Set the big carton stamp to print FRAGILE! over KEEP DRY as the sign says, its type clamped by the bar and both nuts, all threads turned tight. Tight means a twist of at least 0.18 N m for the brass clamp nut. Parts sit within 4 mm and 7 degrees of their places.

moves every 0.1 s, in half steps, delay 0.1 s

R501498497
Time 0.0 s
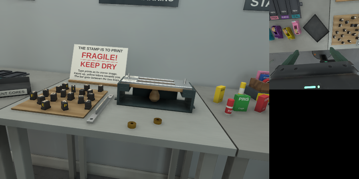C518 R358487407500600500599500490110e379395323

B500496500
B500486500
R504500499 B499473500
B499460501
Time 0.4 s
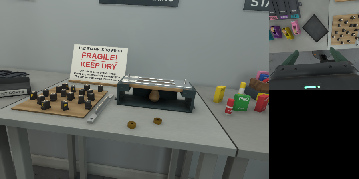C518 R361487406500600500599500490110e382395322

B499450501
B499443501
B498439500
B498437500
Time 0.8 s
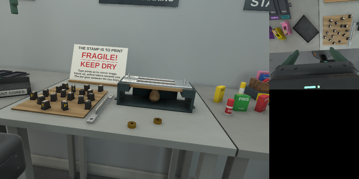C518 R384487403500600500599500490110e402395320

B498439500
B499445501
B499454501
B499464501
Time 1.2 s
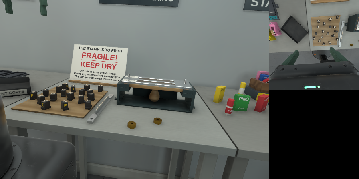C518 R409486400500600500599500490110e427395316

B499477500
B500490500
hold
hold
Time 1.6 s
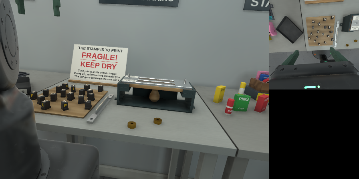C518 R417486399500600500599500490110e438395315

hold
hold
hold
hold
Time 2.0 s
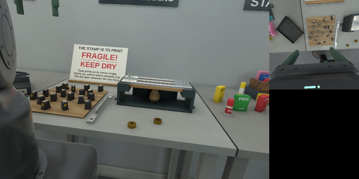C518 R417487399500600500599500490110e438395315

hold
hold
hold
R501498497
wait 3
R499534498500506500500
R497568497500514500500
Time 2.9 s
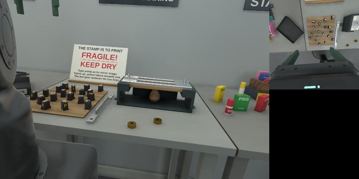C518 R417486399500600500599500490110e438395315

R490588497500534500500
R486592496500554500460
R482594496500572500460
R479594495502582499460
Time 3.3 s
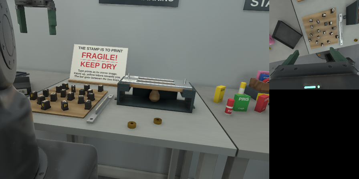C518 R415504398500600500594500466110e434397322

R476594494502586499500
R476592494501588502460
R476592494501586502460
R479592495500582500468
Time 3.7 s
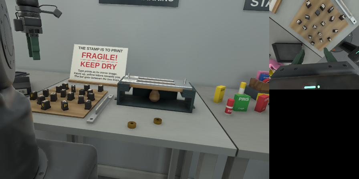C518 R410522398501600500563499422068e427402333

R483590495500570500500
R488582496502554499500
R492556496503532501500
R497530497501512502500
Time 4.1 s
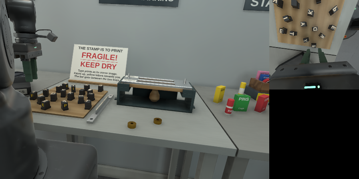C518 R406544397501600500507500400028e418411344

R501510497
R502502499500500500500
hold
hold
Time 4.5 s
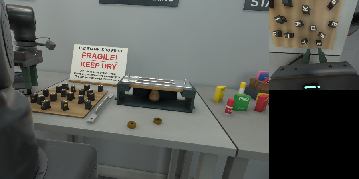C518 R405548397500600500502500400028e416413347

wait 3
R504498494
R508498487
R517502477500496500500
R521508469
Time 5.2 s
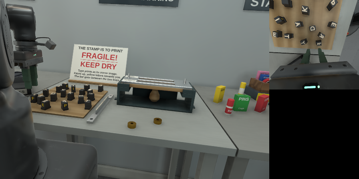C518 R406548396500600500502500400028e417412346

R518510474500496500500
R511508483
R507504491
hold
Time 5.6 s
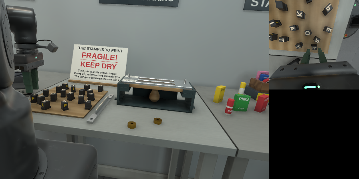C518 R409550391500600500505500400028e417412345

hold
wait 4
R499506498503500501500
R500516500
R500522500
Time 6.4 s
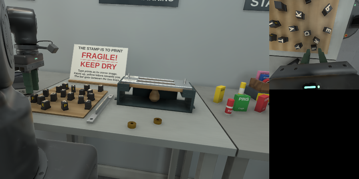C518 R409551391500600500505500400028e417412346

R500524500
R501522497
R501516497
R502508499
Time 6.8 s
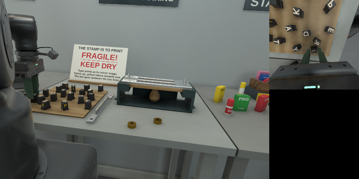C518 R409556391500600501505501400028e415415349

hold
R501498497
R501498497500500500484
hold
hold
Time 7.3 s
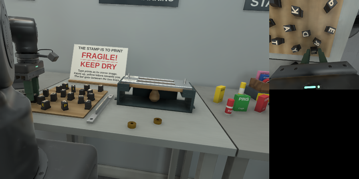C518 R409557391500600501505501400028e414416350

hold
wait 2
R501488497
R501474497
R502450499
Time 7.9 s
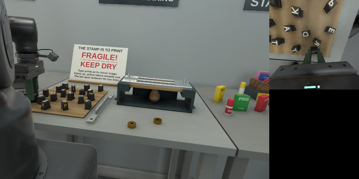C518 R409557391500600501505501400018e415415349

R504428501
R518414502
R537412504
R567418508500502500500
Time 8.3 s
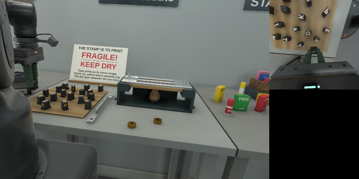C518 R410543391500600501505501400018e421407340

R591428512500504500500
R610450516500506500500
R616476516499506498500
R617492518499504498500
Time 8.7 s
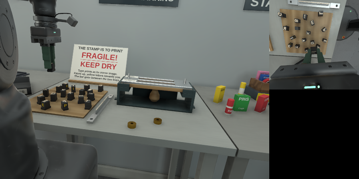C518 R428528394499600501502501400018e434401332

R617498518499504498500
R619500517499506498500
R619502517
R617502518500504500500
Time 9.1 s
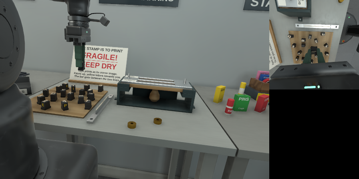C518 R454527398499600500498500400018e444401335

R617502520502506499500
R617502518501506497500
R617500518499504498500
R617500518499504498500
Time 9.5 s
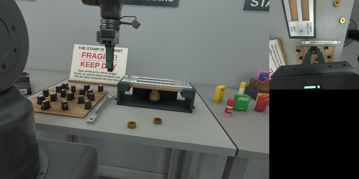C518 R479527402499600501494501400018e455404340

R617500518499504498500
R616500516499504498500
R616500516500506500500
R614500517502506499500
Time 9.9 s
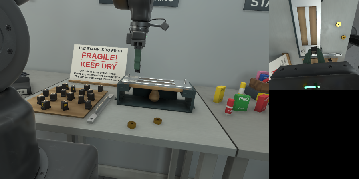C518 R504527406499600500491500400018e467409346

R612498517501504497500
R598500514501504497500
R581502512
R551504507500502500500
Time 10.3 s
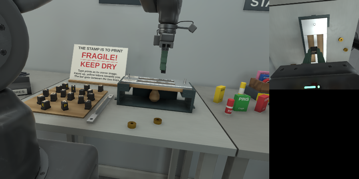C518 R528527410500600500488500401018e480415351

R524504502
R506502500
hold
hold
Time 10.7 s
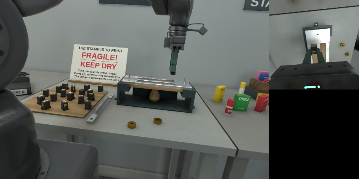C518 R536528411499600500487500401018e484419353

hold
hold
hold
R494498500
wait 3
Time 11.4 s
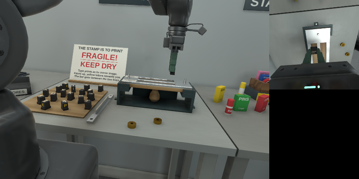C518 R535528412499600500487500401018e484419354

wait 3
R497504497
R497512497499502498500
R497520499
R497522499
R499522498
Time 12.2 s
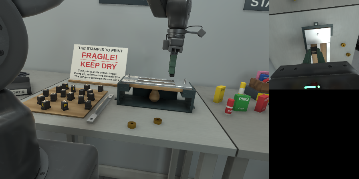C518 R535531412500600500486500401018e484420355

R499520498
R499516498
R499510498
R501508497
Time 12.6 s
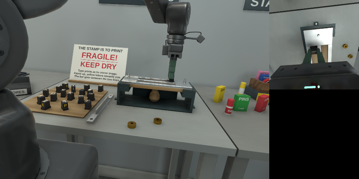C518 R535536412500600500486500401018e486422356

R501506497
R501502497
R499500498
hold
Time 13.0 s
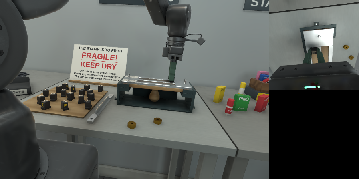C518 R536537411500600500486500401018e486422357

hold
R499500498500500500510
R499500498500500500509
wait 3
R497498499
